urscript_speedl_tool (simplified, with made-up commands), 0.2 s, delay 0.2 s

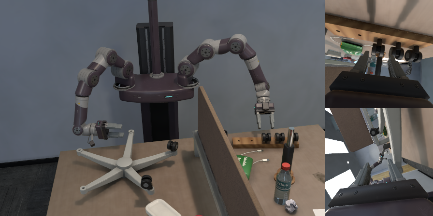R -266 1026 1605, 98 0 -18, 4 98 21, 50. L 486 1046 1625, -4 64 -76, 100 0 -5, 55. Base. Camera 1146, -2 49 87, 100 5 0

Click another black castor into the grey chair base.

right: speedl(in_tool([0.021, 0.083, 0.060, -0.02, -0.15, 0.00]), a=5)
right: rq_move(120)
left: speedl(in_tool([-0.001, 0.003, 0.088, 0.00, 0.00, 0.00]), a=5)
left: rq_move(105)
set_base([0.000, 0.000, 0.00])
